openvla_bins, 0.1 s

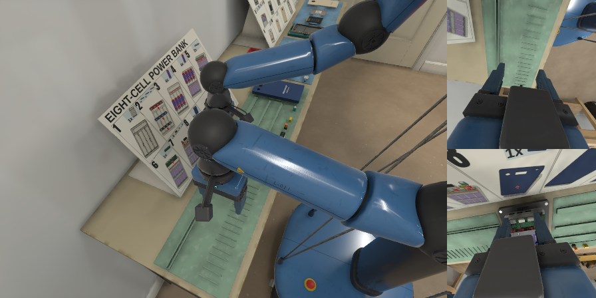R -4 -32 749, 6 60 79, 42 -74 53, 50. L 0 113 542, 7 61 79, 90 30 -31, 69. Base. Camera 626, -7 -61 -79

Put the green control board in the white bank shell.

128 129 129 128 128 128 109 128 128 128 128 128 128 187 128 128 128
